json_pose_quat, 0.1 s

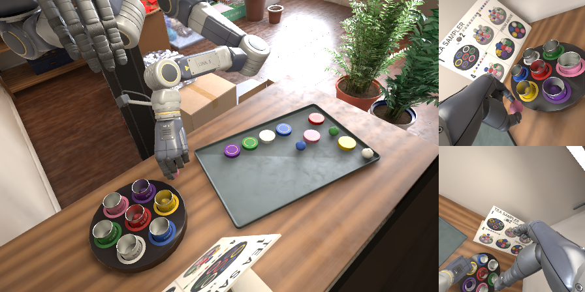R 533 -70 469, 0 0 -100, 100 0 0, 96, tips 15 -12 123, 21 106 124, 4 106 125, -13 107 122, -28 104 102. L 494 -33 103, 3 0 -100, -90 43 -3, 14, tips 15 -26 124, 15 -65 125, 7 -45 63, -10 -43 56, -22 -42 51. Base. Camera 934 -98 624, -62 29 -73, 49 87 -8
{"right": {"position": [0.533, -0.070, 0.469], "rotation": [0.000, 0.707, 0.707, -0.002], "gripper": 0.096, "thumb": [0.015, -0.012, 0.123], "index": [0.021, 0.106, 0.124], "middle": [0.004, 0.106, 0.125], "ring": [-0.013, 0.107, 0.122], "little": [-0.028, 0.104, 0.102]}, "left": {"position": [0.494, -0.033, 0.103], "rotation": [0.013, -0.532, 0.846, -0.011], "gripper": 0.014, "thumb": [0.015, -0.026, 0.124], "index": [0.015, -0.065, 0.125], "middle": [0.007, -0.045, 0.063], "ring": [-0.010, -0.043, 0.056], "little": [-0.022, -0.042, 0.051]}, "base": [0.000, 0.000, 0.000]}

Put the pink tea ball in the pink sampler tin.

{"right": {"position": [0.532, -0.070, 0.469], "rotation": [0.000, 0.707, 0.707, -0.001]}, "left": {"position": [0.486, -0.084, 0.103], "rotation": [0.013, -0.502, 0.864, -0.016], "gripper": 0.000, "thumb": [0.016, -0.037, 0.122], "index": [0.017, -0.054, 0.122], "little": [-0.022, -0.041, 0.051]}}
